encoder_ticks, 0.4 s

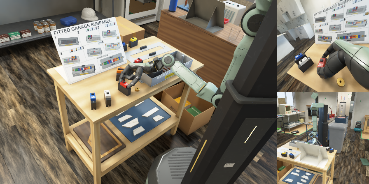R joints -51 -6 116 38 -61 24, 242 481 71, -54 58 -60, 73 68 0, 23, tips 19 25 148, 20 84 150, 8 52 85, -13 49 76. Torso joints 608. Base. Camera -681 572 797, 75 -14 -64, -9 -99 10
1466,1976,3369,2486,1352,2317,23,19,25,148,20,84,150,8,52,85,-13,49,76,608,0,0,2048

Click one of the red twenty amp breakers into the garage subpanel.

1566,1983,3455,2521,1231,2314,9,21,38,146,22,72,147,8,52,79,-13,50,71,608,0,0,2048
